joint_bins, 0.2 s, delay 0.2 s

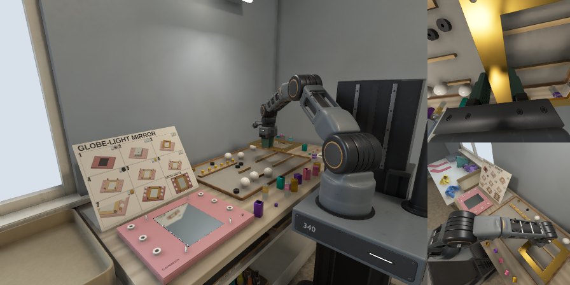R joints 124 49 68 0 64 -34, -258 -480 117, 1 0 -100, -100 -1 -1, 36. Torso joints 499. Base. Camera 766 179 450, -66 -70 -25, -72 69 -3

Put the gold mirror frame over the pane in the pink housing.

114 109 159 128 116 142 0 128 128 128 128
